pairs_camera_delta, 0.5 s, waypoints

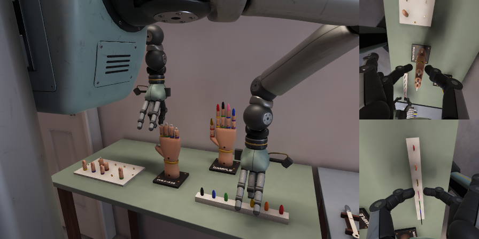R 216 220 669, 1 98 20, -44 18 -88, 16, tips 0 -18 129, 23 103 129, 0 16 131, -23 103 129. L -82 11 861, 1 98 20, 41 -19 89, 25, tips 0 21 144, 23 -88 140, 0 -22 146, -23 -87 141. Base. Camera 473, -5 -96 -27

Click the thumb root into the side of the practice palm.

R: position x=-1 y=+0 z=+0 grip=-1 thumb thumb_x=+0 thumb_y=+0 thumb_z=+0 index index_x=+0 index_y=+0 index_z=+0 middle middle_x=+0 middle_y=+0 middle_z=+0 ring ring_x=+0 ring_y=+0 ring_z=+0 | L: position x=-131 y=+28 z=+56 rotation rx=+0.8 ry=-30.2 rz=-9.0 grip=+5 thumb thumb_x=+0 thumb_y=+3 thumb_z=+1 index index_x=+0 index_y=-13 index_z=-9 middle middle_x=+0 middle_y=-2 middle_z=+0 ring ring_x=+0 ring_y=-15 ring_z=-12 | base forward=+0 left=+0 turn_left=+0.0
